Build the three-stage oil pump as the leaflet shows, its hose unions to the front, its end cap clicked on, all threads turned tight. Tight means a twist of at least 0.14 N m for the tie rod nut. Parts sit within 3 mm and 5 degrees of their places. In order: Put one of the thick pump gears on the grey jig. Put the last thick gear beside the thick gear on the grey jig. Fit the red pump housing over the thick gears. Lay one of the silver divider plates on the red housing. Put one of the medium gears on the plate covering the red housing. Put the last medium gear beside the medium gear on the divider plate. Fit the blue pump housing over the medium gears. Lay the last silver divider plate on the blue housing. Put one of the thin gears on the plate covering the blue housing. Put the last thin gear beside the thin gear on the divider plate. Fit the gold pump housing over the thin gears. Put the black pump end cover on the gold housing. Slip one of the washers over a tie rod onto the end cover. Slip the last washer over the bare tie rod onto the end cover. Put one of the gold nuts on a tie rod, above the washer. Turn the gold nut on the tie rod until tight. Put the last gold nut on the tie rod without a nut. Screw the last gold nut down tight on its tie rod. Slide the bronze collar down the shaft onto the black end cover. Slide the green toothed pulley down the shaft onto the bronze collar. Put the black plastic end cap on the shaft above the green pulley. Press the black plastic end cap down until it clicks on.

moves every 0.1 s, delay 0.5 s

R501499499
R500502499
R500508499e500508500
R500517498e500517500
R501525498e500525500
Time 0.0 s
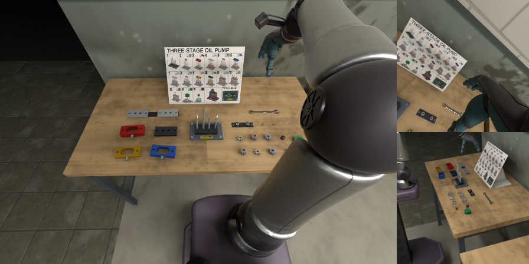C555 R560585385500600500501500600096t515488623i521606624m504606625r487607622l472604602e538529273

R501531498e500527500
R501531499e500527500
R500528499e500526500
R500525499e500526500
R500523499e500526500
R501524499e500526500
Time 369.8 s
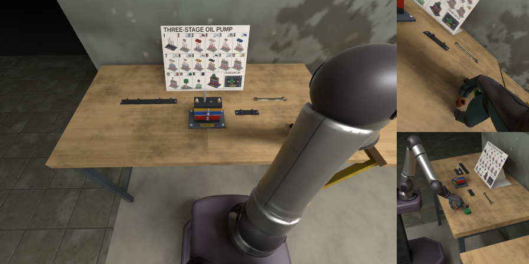C555 R611647341500600503499497600031t515524624i524570626m506570625r490540566l478539560e554536291

Rt501511496i499495498m500496497r500500497l501500497
Rt501510497i499496499m500497498
Rt501507498i499497499m499497499r500500497l501500497
Rr500500497l501500497
hold
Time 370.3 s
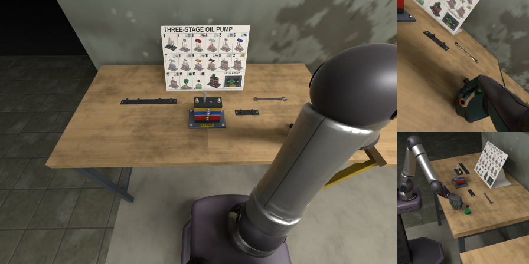C555 R611647341500600503499497600013t515532624i524559625m507561625r490540565l479539559e554536291

Rt500506499r499500497l500500498
hold
Rr500501497l500501498
R500496499
R500491499
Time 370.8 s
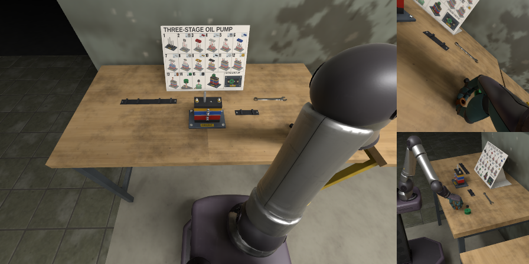C555 R611647341500600503499497600012t515533624i523559625m506561625r491540561l480539555e554536291

R499482500r499501499l500501499
R498472500
R490464503
R477458506r500501499l500501499
R462460511
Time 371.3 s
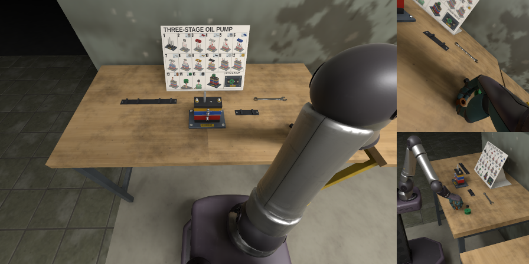C555 R611646341500600502499498600012t514532624i523559625m506561625r491541558l479540552e553536290

R451465514
R446471515
R444474516
R443475516t500508497i500496499m500496498
R443475517t500509497m500495498r500501499
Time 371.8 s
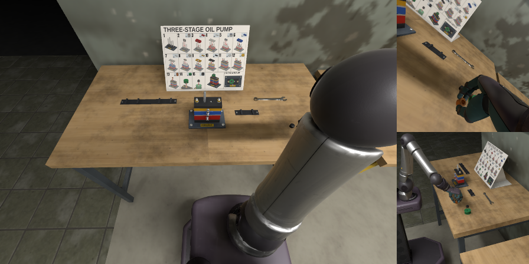C555 R604631344500600503499497600012t514532624i523559625m506561625r490542557l478542551e545532276

R443475517t501510497i499495499
R443475517
R443474517t501508498i499496499
R443474517t501507498i500497499
R443475517
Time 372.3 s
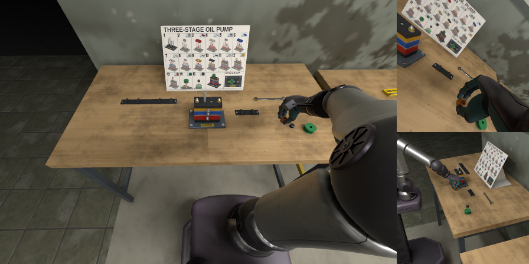C555 R578618352501600502499498600012t514533624i524558625m506561625r490543556l478542551e542530255

R443475517t500506498m500496498
R443477517i499498499
R442480517m500496499
R441487517
R440493518
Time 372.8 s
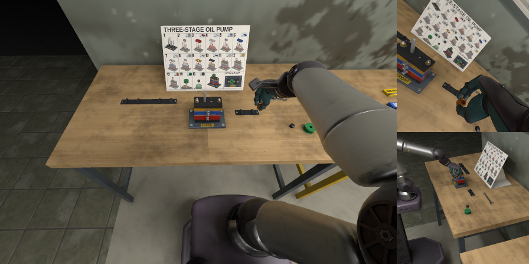C555 R556609358501600502499498600012t514533624i524558625m506561625r490543556l478542551e542531247

R439499518
R439501518
R448502515
R463501510
R481501505501500501500
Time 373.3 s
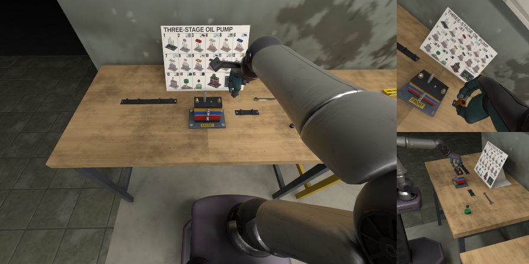C555 R530601366501600502499498600012t514533624i524558625m506561625r490543556l478542551e543531252

R493500502
hold
hold
R501499499
hold
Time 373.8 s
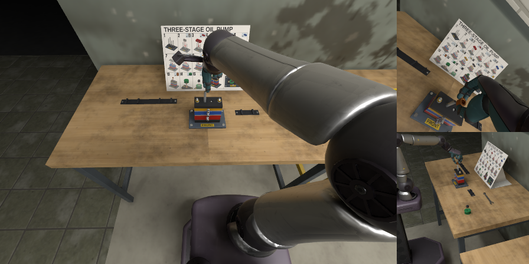C555 R510602372501600502499498600012t514533624i524558625m506561625r490543556l478542551e542530262

hold
hold
hold
hold
R502499499
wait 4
R500500498
R499501498499499500500t501506499m500495498
R499503498
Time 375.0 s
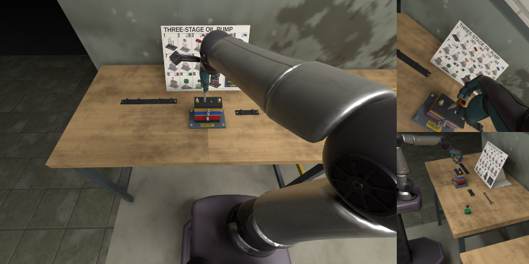C555 R510602372500600503499497600012t514533624i524558625m506561625r490543556l478542551e542530262

R500504499
R501505499
R501505499
R501505499
R501505499
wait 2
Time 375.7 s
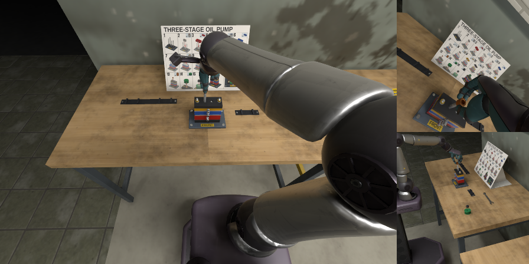C555 R510604372500600502498498600012t514532624i524558625m506561625r490543556l478542551e542530262

hold
hold
R501504499
R501509499
R501518499
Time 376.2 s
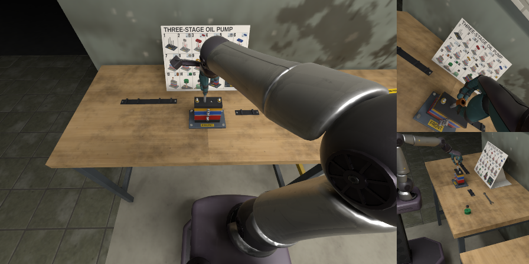C555 R510605372500600502498498600012t514532624i524558625m506561625r490543556l478542551e542530263

R501523499
R501523499
R501520499
R501514499
R501509499
hold
